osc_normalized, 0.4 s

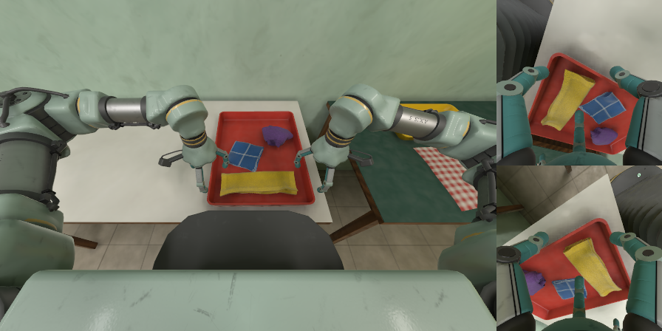R 389 -218 141, 0 0 -100, -50 86 0, 102, tips 0 -59 146, 51 30 146, -51 29 146. L 388 130 141, 0 0 -100, 50 87 0, 102, tips 0 59 147, 51 -29 146, -51 -29 146. Base. Head 0 54. Camera 99 -1 587, 58 0 -82, 0 -100 0

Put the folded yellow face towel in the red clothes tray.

[0.029, -0.199, 0.121, 0.000, 0.000, 0.000, -0.46, 0.000, 0.000, 0.000, 0.000, 0.000, 0.000, 0.000, 0.000, 0.000, 0.036, 0.199, 0.123, 0.000, 0.000, 0.000, -0.46, 0.000, 0.000, 0.000, 0.000, 0.000, 0.000, 0.000, 0.000, 0.000, 0.000, 0.000, 0.000, 0.000, 0.000]
